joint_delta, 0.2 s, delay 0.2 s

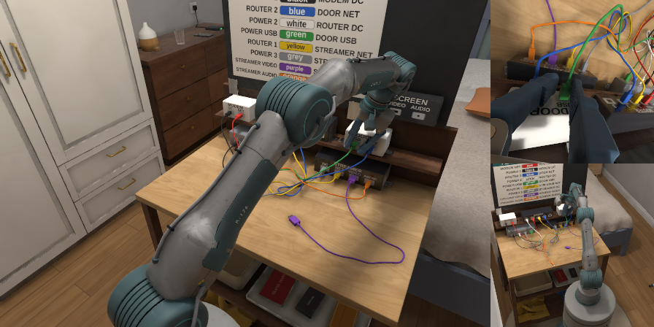R joints 23 47 53 19 81 -17, 708 -195 137, 11 30 -95, 13 94 32, 25. Torso joints 22. Base. Camera -169 -275 645, 74 37 -56, 41 -91 -5

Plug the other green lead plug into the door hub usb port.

R504484506495511500505 B500500500
